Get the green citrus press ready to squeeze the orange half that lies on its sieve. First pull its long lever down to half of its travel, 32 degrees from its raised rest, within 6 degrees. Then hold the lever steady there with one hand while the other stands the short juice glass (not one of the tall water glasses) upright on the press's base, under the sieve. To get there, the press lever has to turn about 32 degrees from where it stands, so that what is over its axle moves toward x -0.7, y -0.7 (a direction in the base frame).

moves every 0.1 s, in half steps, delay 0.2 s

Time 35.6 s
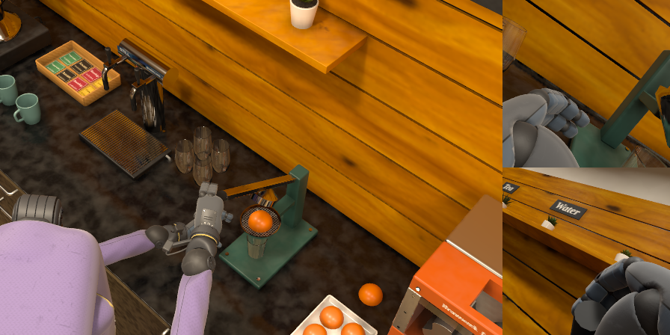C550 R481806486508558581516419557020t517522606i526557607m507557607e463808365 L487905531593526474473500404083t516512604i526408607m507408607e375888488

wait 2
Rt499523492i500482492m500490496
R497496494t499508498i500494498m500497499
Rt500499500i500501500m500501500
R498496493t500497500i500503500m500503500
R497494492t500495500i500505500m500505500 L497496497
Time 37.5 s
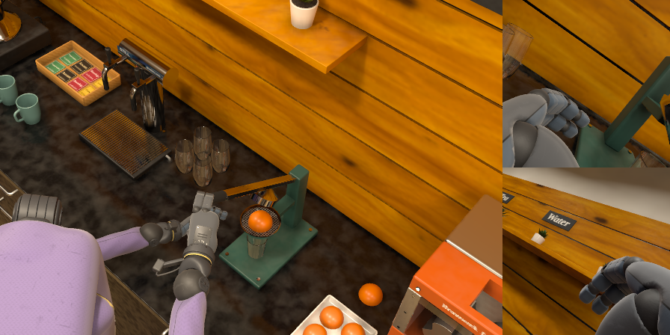C550 R479789461508558581516419557061t517502606i526578606m507578606e464795342 L484904532593526474473500404083t516512604i526408607m507408607e370886490

hold
R497498497
hold
hold
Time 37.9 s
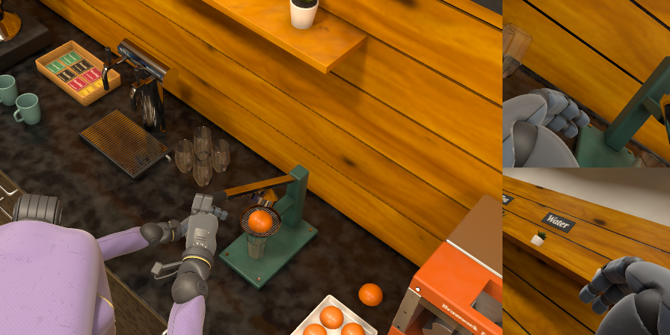C550 R479787459508559581516419557061t517502606i526578606m507578606e463793338 L484904532593526474473500404083t516512604i526408607m507408607e371886490

hold
hold
hold
hold
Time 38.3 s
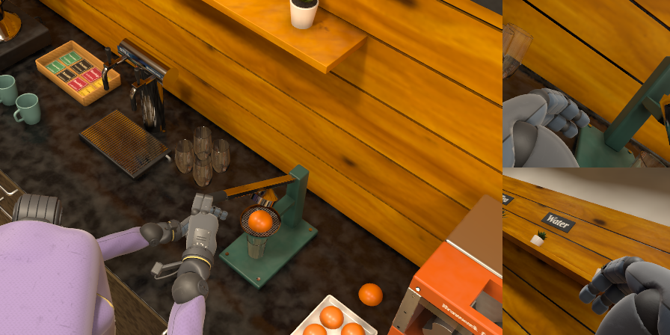C550 R479787459508559581516419557061t517502606i526578606m507578606e463792338 L484904532593526474473500404083t516512604i526408607m507408607e371886490

hold
hold
hold
hold
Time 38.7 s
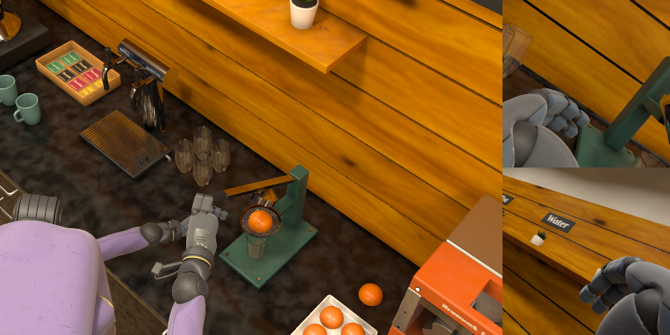C550 R479787459508559581516419557061t517502606i526578606m507578606e463792338 L484904532593526474473500404083t516512604i526408607m507408607e371886490

done
